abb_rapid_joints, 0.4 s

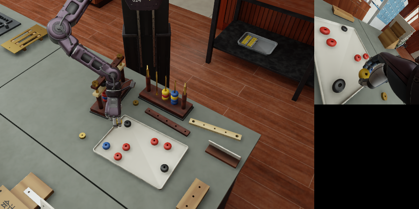R joints 64 37 -110 95 18 -56 97, 497 -121 82, 0 0 -100, 100 -3 0, 27, tips 12 20 105, 20 59 105, 5 61 105, -8 34 48, -18 34 43. Torso joints 820. Base. Camera 1270 36 1061, -66 1 -75, 2 100 -1
MoveAbsJ [63.8,36.6,-109.7,95.4,17.5,-55.5,97.2], vmax, fine, tool0;
g_MoveTo 27.1;
Set_thumb [12.5,20.3,104.6];
Set_index [19.9,59.3,105.4];
Set_middle [4.8,60.7,105.3];
Set_ring [-8.0,34.2,48.2];
Set_little [-18.1,34.2,43.4];
Set_torso [820.2];
Set_base [0.0,0.0,0.0];

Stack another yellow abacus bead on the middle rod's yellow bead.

MoveAbsJ [73.2,39.4,-116.5,109.0,19.9,-46.4,81.1], vmax, fine, tool0;
g_MoveTo 12.4;
Set_thumb [13.4,31.7,101.6];
Set_index [19.3,54.1,104.0];
Set_middle [4.9,54.6,103.2];
Set_ring [-9.0,35.2,48.2];
Set_little [-17.7,34.0,43.9];
Set_base [0.0,0.1,0.0];
